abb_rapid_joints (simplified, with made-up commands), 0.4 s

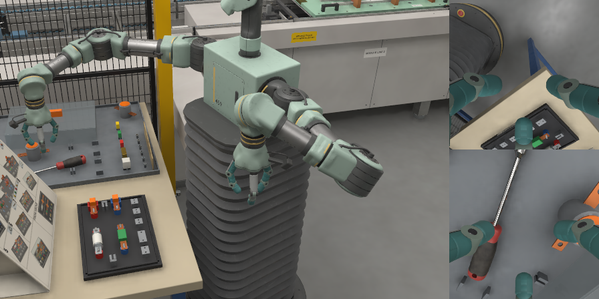R joints 92 51 -104 68 -113 94 -86, 570 -436 965, 1 -1 -100, -28 -96 0, 62, tips 0 -39 146, 34 19 147, -34 19 147. L joints 96 78 -63 131 -127 149 57, 300 370 1159, 0 0 -100, 50 87 0, 47, tips 0 32 146, 27 -16 146, -27 -16 147. Torso joints 428. Base. Camera 1015 1222 2027, -50 -67 -56, -81 58 3
T_ROB_R: MoveAbsJ [91.8,50.8,-103.9,67.6,-112.7,93.8,-85.6], v10, fine, tool0;
T_ROB_R: g_MoveTo 61.8;
T_ROB_R: Set_thumb [0.0,-38.8,146.3];
T_ROB_R: Set_index [33.7,19.2,146.6];
T_ROB_R: Set_middle [-33.9,19.3,146.9];
T_ROB_L: MoveAbsJ [95.8,78.2,-63.2,131.0,-127.1,148.6,57.4], v10, fine, tool0;
T_ROB_L: g_MoveTo 46.9;
T_ROB_L: Set_thumb [0.0,31.5,146.2];
T_ROB_L: Set_index [27.2,-15.7,146.3];
T_ROB_L: Set_middle [-27.2,-16.1,147.0];
Set_torso [428.1];
Set_base [0.0,0.0,0.0];

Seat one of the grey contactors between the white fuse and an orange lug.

T_ROB_R: MoveAbsJ [88.8,45.9,-104.4,41.7,-107.4,94.6,-108.2], v300, fine, tool0;
T_ROB_R: Set_thumb [0.0,-38.9,146.2];
T_ROB_R: Set_index [33.9,19.2,146.5];
T_ROB_R: Set_middle [-34.0,19.4,146.8];
T_ROB_L: g_MoveTo 47.1;
T_ROB_L: Set_thumb [0.0,31.6,146.2];
T_ROB_L: Set_index [27.8,-16.1,147.0];
T_ROB_L: Set_middle [-27.4,-16.2,147.1];
Set_base [0.1,-0.1,0.0];
